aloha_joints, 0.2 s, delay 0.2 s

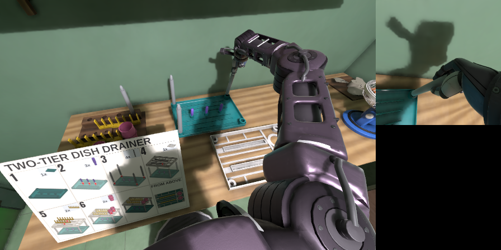R joints 101 53 -116 46 -100 54 -133, 605 -527 180, 0 0 -100, 70 -72 0, 13, tips 11 26 104, 20 51 105, 4 51 105, -8 36 47, -18 35 43. Torso joints 709. Base. Camera 120 -36 564, 56 -27 -78, -43 -90 0
[1.762, 0.925, -2.029, 0.807, -1.737, 0.939, -2.327, 0.16, 0.011, 0.026, 0.104, 0.020, 0.051, 0.105, 0.004, 0.051, 0.105, -0.008, 0.036, 0.047, -0.018, 0.035, 0.043, 0.709, 0.000, 0.000, 0.000]

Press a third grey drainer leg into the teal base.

[1.751, 0.924, -2.029, 0.804, -1.739, 0.929, -2.322, 0.00, 0.012, 0.040, 0.099, 0.019, 0.044, 0.102, 0.004, 0.044, 0.102, -0.008, 0.035, 0.048, -0.018, 0.035, 0.043, 0.709, 0.000, 0.000, 0.000]
